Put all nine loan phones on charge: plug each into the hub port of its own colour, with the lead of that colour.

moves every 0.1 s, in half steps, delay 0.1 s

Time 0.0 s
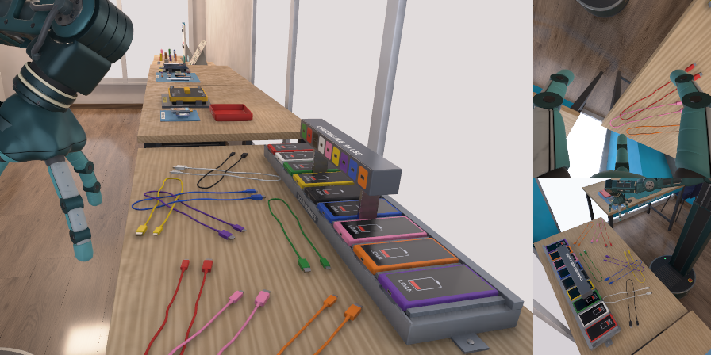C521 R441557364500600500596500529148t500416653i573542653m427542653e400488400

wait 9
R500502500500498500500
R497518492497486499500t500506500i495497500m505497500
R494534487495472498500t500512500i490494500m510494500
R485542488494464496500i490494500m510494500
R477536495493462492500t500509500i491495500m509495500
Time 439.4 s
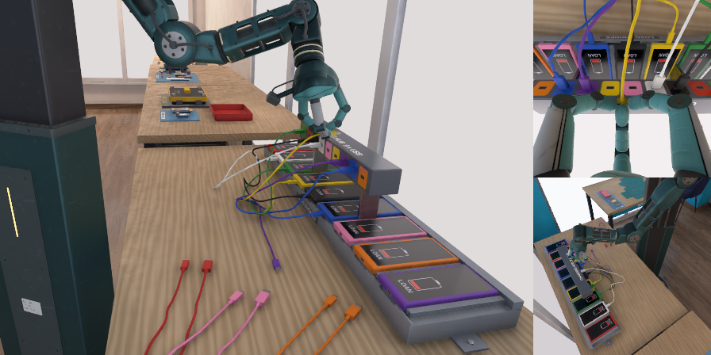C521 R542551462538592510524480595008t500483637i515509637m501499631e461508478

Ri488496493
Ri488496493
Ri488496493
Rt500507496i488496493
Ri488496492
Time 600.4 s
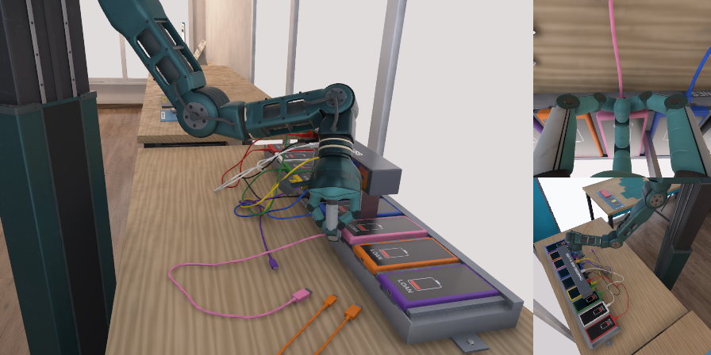C521 R542589420515599504530492595014t500487637i513508637m515491620e476539452

Rt500498500i502501500m498501501
R501500502t500498499i502501499m497502501
R501500502t500495499i505503499m491505504
Rt500491499i509505499m477513511
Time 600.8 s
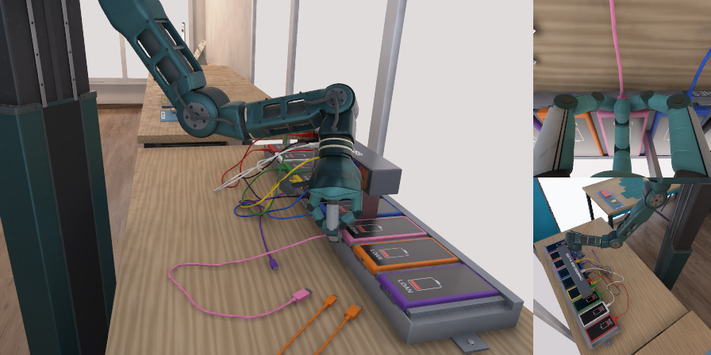C521 R543589421515599503530492595016t500483637i516509637m512493621e476539452

Rt500493500i506504500m474515513
Rt500497500i503501500m477513512
Rt500501500i498499500m485508507
Rm489506506
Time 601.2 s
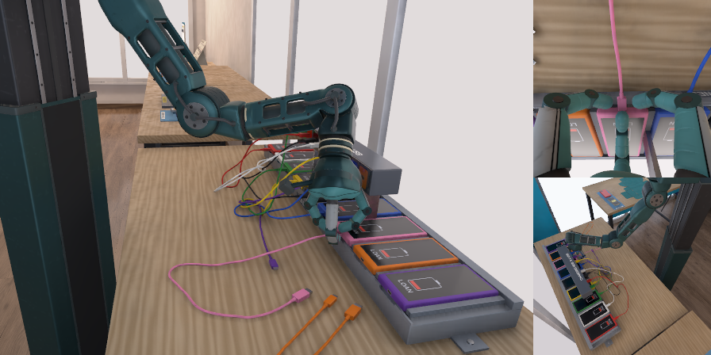C521 R542589420515599503530492595024t500477637i521512636m489507632e476539452

Rm489506506
R503500501501500497500m489506506
R500500500501500491500m489506506
R489490498503500484500m489506506
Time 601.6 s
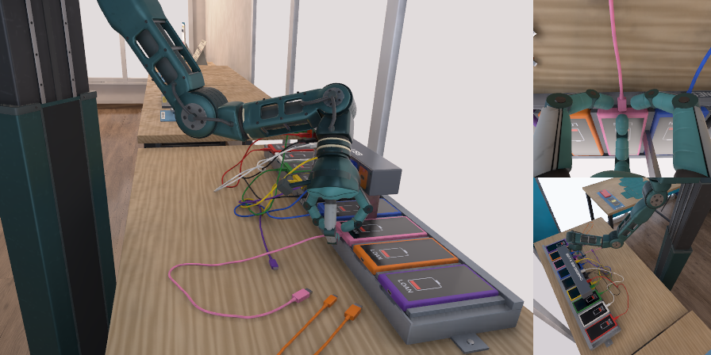C521 R542589420518598504529491595026t500478636i519511636m483510634e474540452

R475478494506500481500m491505506
R459464485504498482500
R451454475504494486500m504498499
R453464444504482488500m506497497
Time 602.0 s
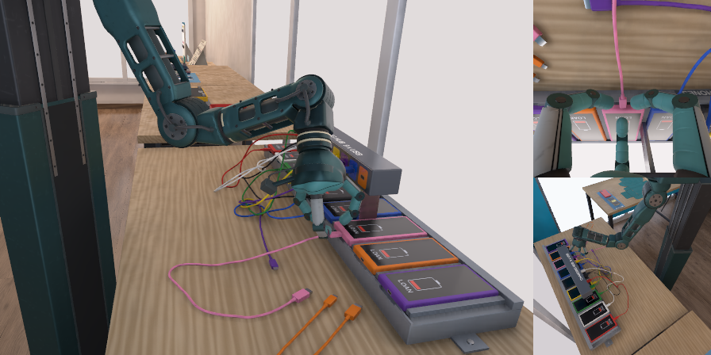C521 R535582418530595507526485595032t500478636i519511636m475515640e464546452

R461482414503468490500
R467500399504460492500m503498498
R474512401504460492500m502499499
R477526415502462495500
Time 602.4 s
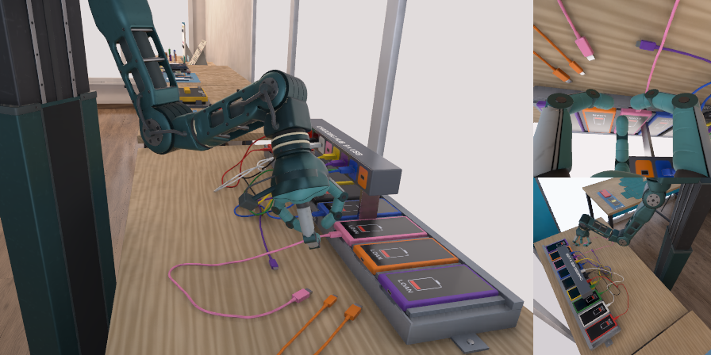C521 R528580399533593518500481598028t500478637i519511636m480511637e459546442

R478534431501466496500
R484532448501472496500
R487526462501478496500
R492516477
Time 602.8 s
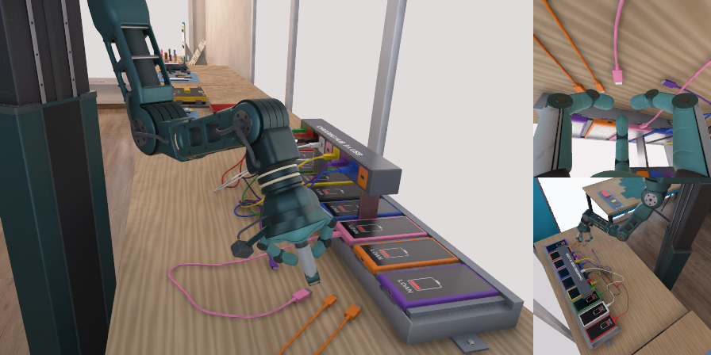C521 R524587388531591526478480596028t500478636i519511636m481511637e457544435

hold
R500500500500500500500
hold
hold
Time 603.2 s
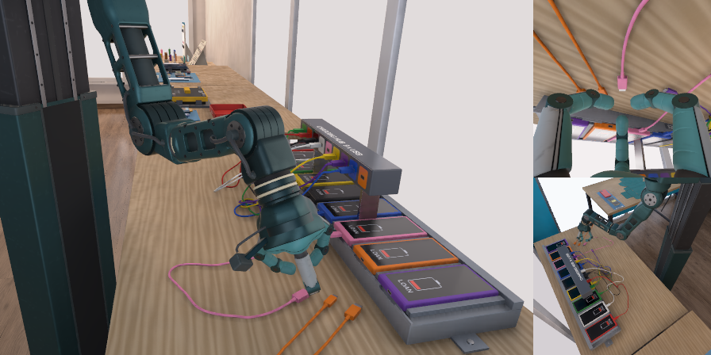C521 R524587386531591527477480595028t500478636i519511636m481511637e457544434

hold
R498516501
R496532499
R496540499
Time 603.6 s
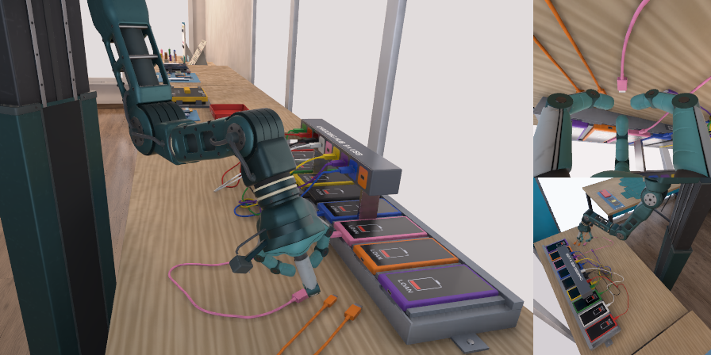C521 R524591386531591527477480595027t500478636i519511636m481511637e456544435

R497536499
R497528499
R499520498
R500512500
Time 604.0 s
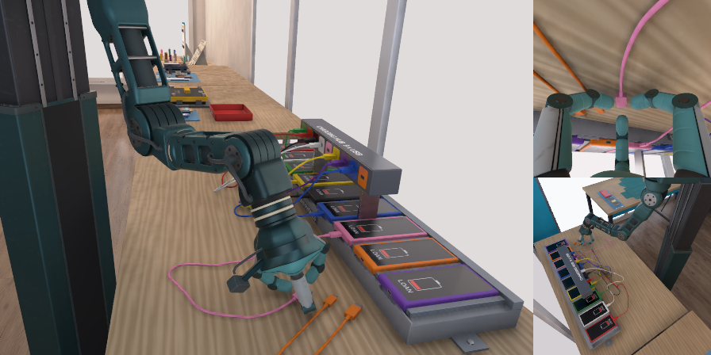C521 R523597386531591527477480595027t500478636i519511636m481511637e456545435

hold
hold
hold
R499502498499500503500t500504500i496498500m504497500
R497504497497500503500
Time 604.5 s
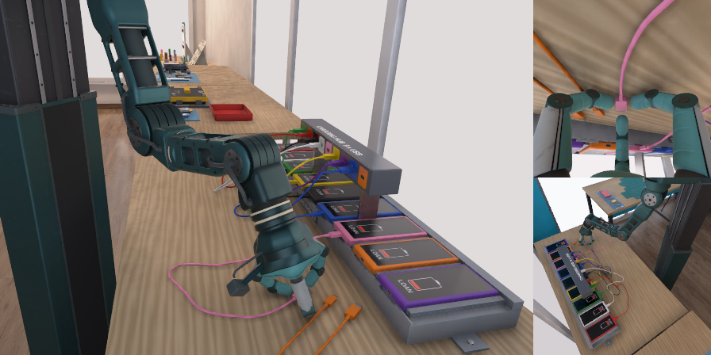C521 R523598386531591527477480595027t500478636i519511636m481511637e456545435

Rt500504500m504497500
Rt500504500i496498500m505497500
Rt500501500i496498500
Rt500498500i501500500m504497500
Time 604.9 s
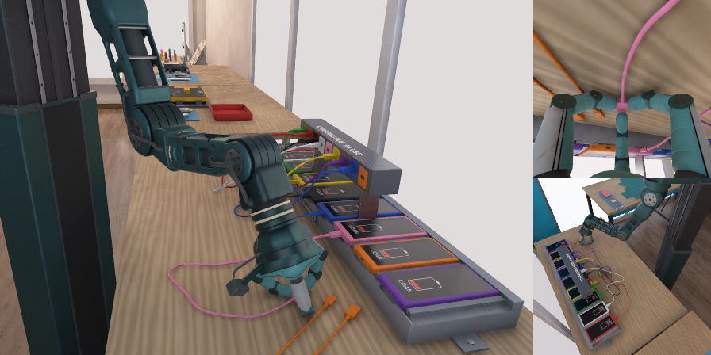C521 R523598386530592526477481595018t500483637i516509636m486508637e456545435

Rm505497500
R502502499501500502500
R499504498498500505500m504497500
R499506498496500506500m504498500
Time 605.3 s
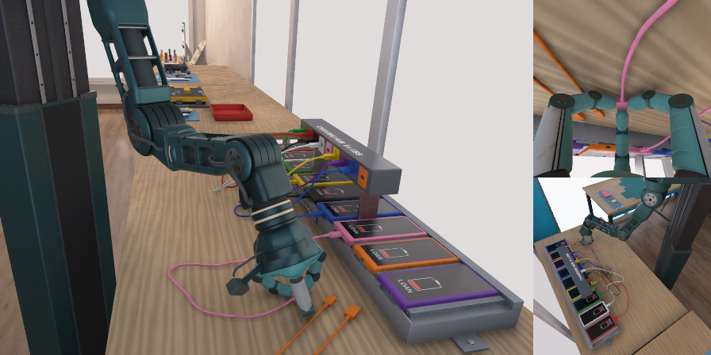C521 R523598386529592526477481595016t500481636i516509636m491505636e456545435

Rm504498500
R500508500499500503500m504498501
hold
Rt500503499i497498499m501499500
